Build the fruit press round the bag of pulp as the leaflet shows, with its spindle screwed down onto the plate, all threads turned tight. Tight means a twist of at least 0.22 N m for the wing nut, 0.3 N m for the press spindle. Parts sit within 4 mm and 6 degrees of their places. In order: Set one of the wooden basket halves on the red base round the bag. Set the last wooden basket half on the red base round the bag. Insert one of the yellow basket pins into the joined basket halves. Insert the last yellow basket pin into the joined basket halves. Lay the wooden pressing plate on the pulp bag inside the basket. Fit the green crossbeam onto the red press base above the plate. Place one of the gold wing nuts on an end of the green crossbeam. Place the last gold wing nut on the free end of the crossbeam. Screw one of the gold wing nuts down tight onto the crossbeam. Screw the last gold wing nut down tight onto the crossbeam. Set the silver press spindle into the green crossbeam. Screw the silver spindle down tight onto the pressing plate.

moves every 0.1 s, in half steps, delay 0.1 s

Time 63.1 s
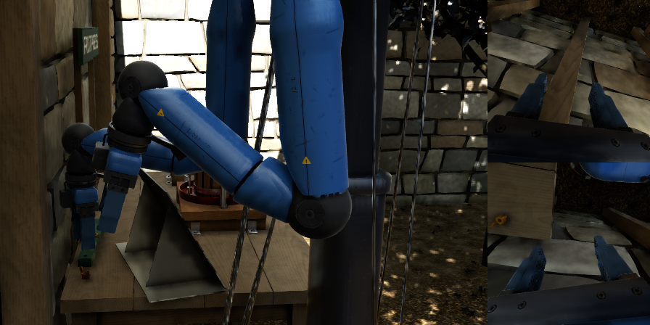C512 R414625592501600498547498412070e493566582 L447581500472596509517515403062e530564472

R479558603502478501500
R477560604502478501500
R474558601502478501500
R471556597502480499500
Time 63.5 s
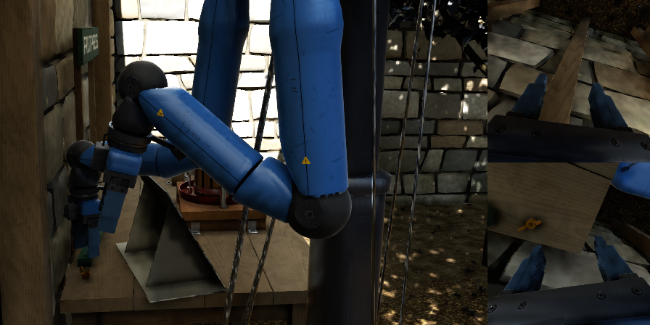C512 R409639615501600498561498421070e483565585 L447581500472596509517515403062e530564472

R475546580502484499500
R480530555502488499500
R489514528502492499500
hold
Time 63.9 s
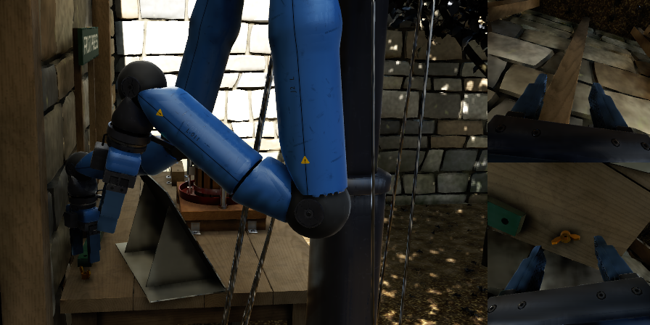C512 R405648631502600499570498428070e470562594 L447581501472596509517514403062e530564472

R500498500
hold
R500502500
R498516501501502502500
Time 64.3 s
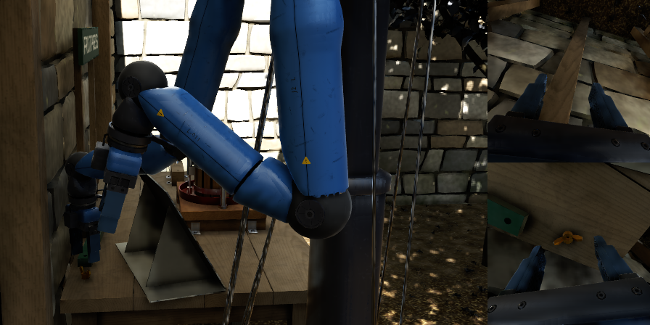C512 R405648631501600500570499429070e469562594 L448581500472596509517515403062e530564472

R496532499
R497540497501500502500
R499542498501500502500
R500538500
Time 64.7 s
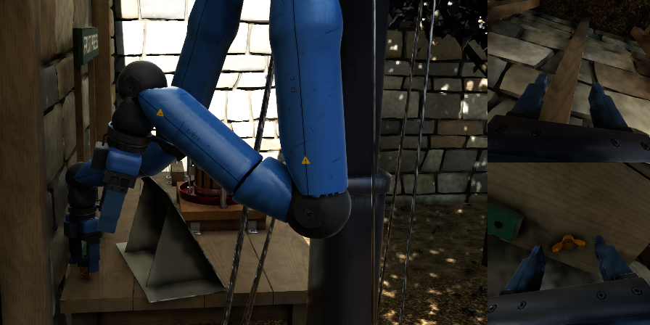C512 R404655630500600500570500428070e467561596 L447581500472596509517514403062e530564472

R500532500
R498516501
R500504500
hold
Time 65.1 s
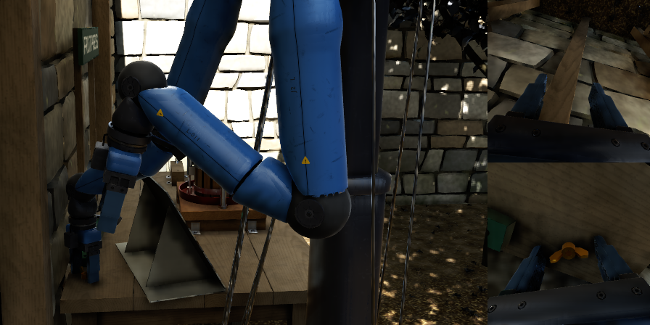C512 R404661631500600500570500428070e463560598 L447581500472596509518514403062e530564472

hold
R500498500500500500460
R500500500500500500460
R500500500500500500460
hold
R500498500500500500460
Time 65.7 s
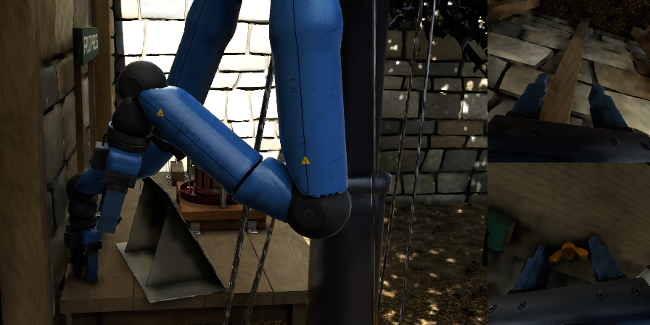C512 R404661631500600500570500428050e463560598 L447581500472596509518514403062e530564472

R500500500500500500490
R502484499500500500490
R503458497500500500490
R512436484498496499500
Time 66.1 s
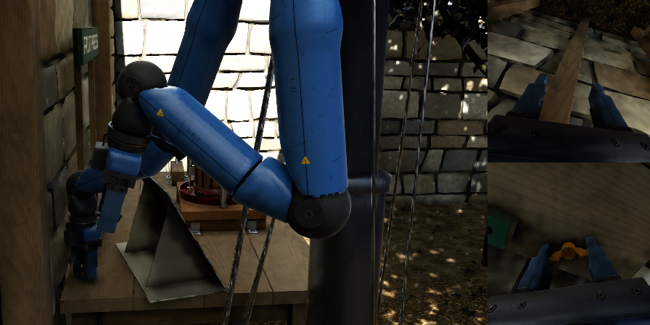C512 R404658630500600500570500428049e464560597 L447581500472596509518514403062e530564472

R525416464491488498500
R534410443490480501500
R535416426490476503500
R531422417491474505500
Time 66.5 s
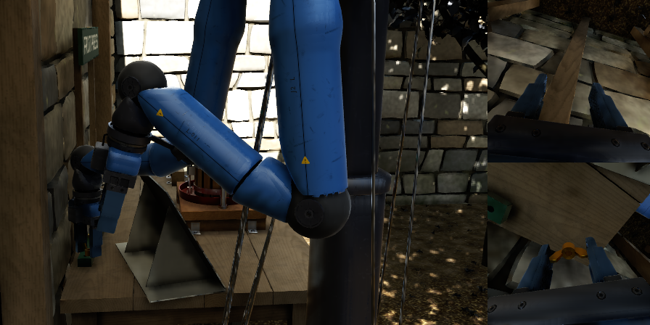C512 R409640621500600495577497436049e477564590 L447581500472596509518514403062e529564472

R523426412492470508500
R518428408495470512500
R513430405497470513500
R511432406498468515500
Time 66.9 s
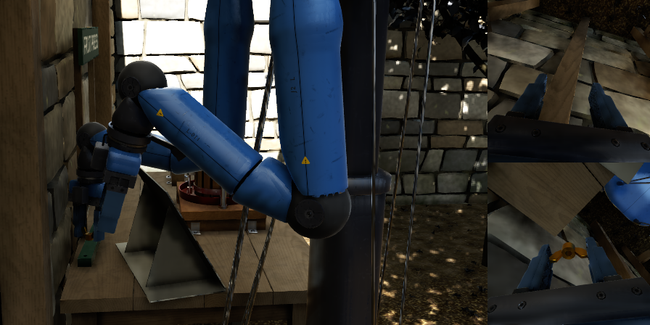C512 R414624601494599491589501454049e492566582 L447581500472596509518514403062e530564472

R511432406500468515500
R510432404499470513500
R510432404501470512500
R513430405501468512500
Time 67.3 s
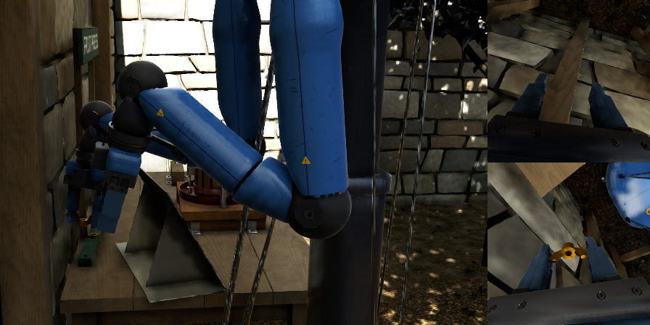C512 R416608581486598489596511476049e502565581 L447581500472596509518514403062e529564472

R513430405501468512500
R513430405501468510500
R515430404501468510500
R515432404503468510500
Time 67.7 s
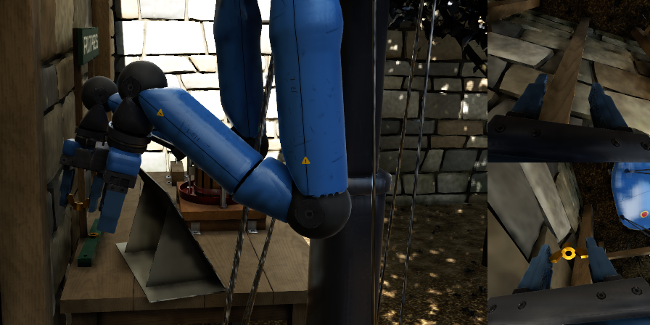C512 R419593560480597487598520500049e504565585 L447581500472596509518514403062e529564472

R513432407503468510500
R512440418502472508500
R509454435502480506500
R505472459499488504500
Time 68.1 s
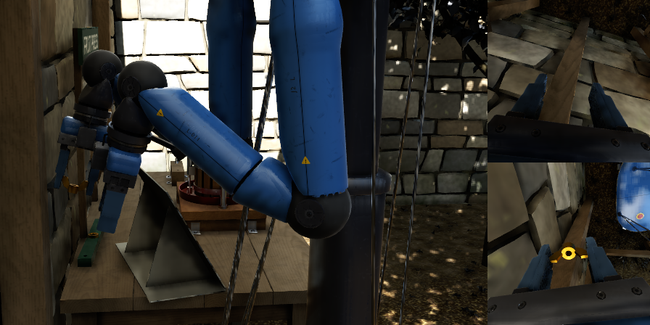C512 R422579541476596485594527522049e496565585 L447581500472596509518514403062e530564472

R503488482499494502500
hold
hold
hold
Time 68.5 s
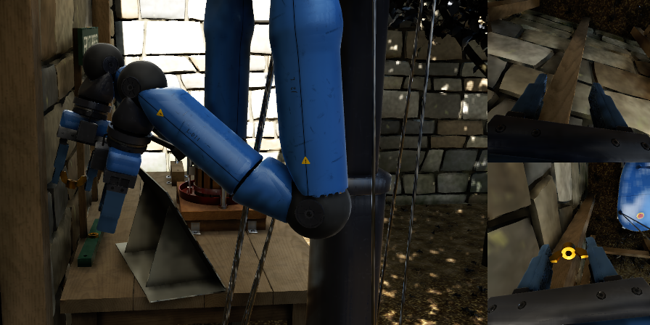C512 R423577538475596484592528525049e493566583 L447581500472596509517514403062e530564472

hold
hold
R498500501
R498500501
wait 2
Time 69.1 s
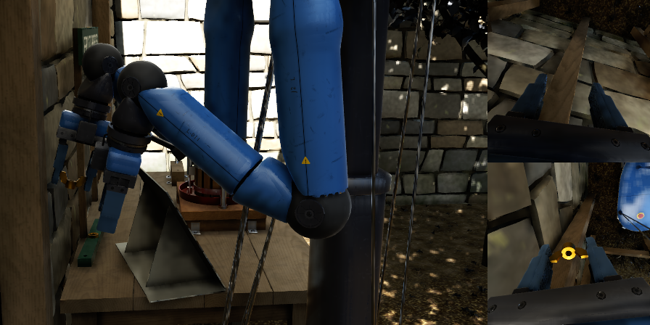C512 R423577538475596484593528525049e493566583 L447581500472596509518514403062e530564472

B500500499
B500500495
B501501488
B501501482
B501502476
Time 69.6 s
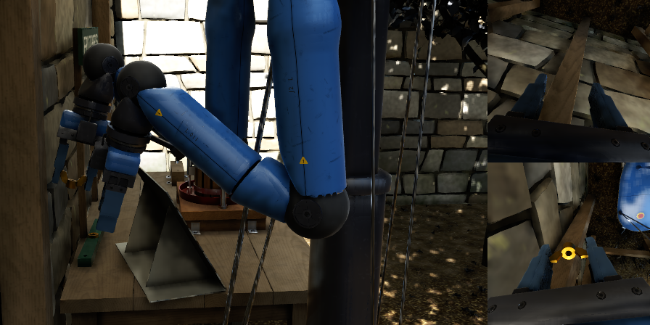C512 R423577539475596485593528524049e494566583 L447581501472596510516514402062e528564472

B502502471
B502502465
B502502460
B502503455
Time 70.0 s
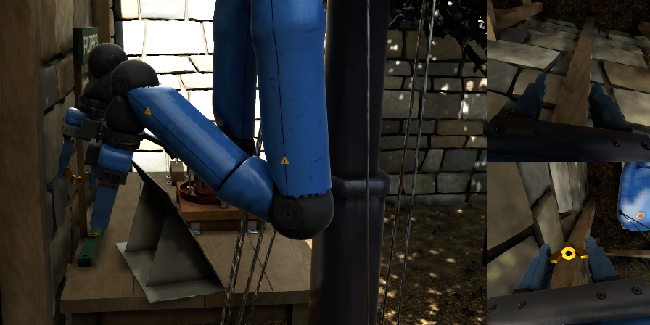C512 R423577547474596487595528515049e497566585 L444581507473596512507515401062e522564471

B503504450
B504504445
B504504441
B504504437
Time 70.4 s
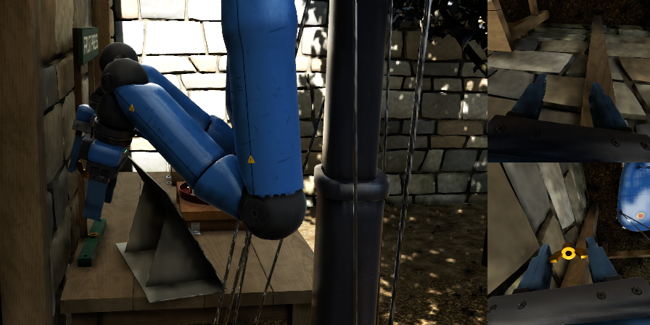C512 R425577561472596491596528501049e505566586 L440581518475596516492514401062e512564470

B504504433
B504504429
B504505426
B504505424
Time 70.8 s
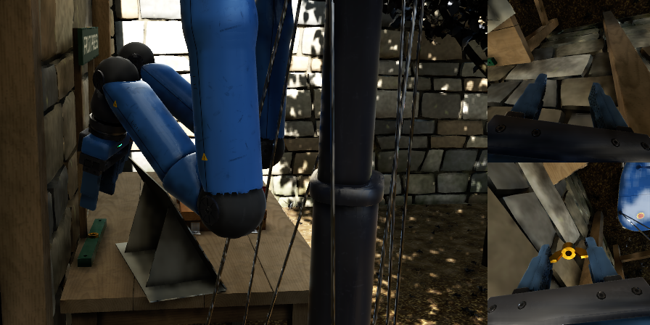C512 R431577578471596497594528481049e514566587 L436581534479596521472514405062e497564472

B505505421
B505505419
B505505418
B505505418
